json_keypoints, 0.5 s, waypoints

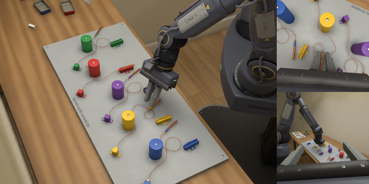R 369 -131 324, 8 99 -7, 98 -6 19, 110. L 398 323 49, 20 33 -92, 85 -53 0, 13. Camera 292 1122 993, 12 -65 -75, -98 -19 1
{"right": {"points": [359.6, -250.2, 332.1, 305.3, -126.7, 311.5, 432.7, -135.0, 335.8]}, "left": {"points": [373.8, 284.3, 160.2, 411.6, 314.8, 49.3, 383.8, 332.1, 49.4]}}

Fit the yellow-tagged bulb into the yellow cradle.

{"right": {"points": [359.5, -250.2, 332.1, 305.0, -126.8, 311.5, 432.4, -134.9, 336.0]}, "left": {"points": [378.9, 293.4, 128.3, 416.4, 323.0, 17.0, 388.6, 340.3, 17.1]}}
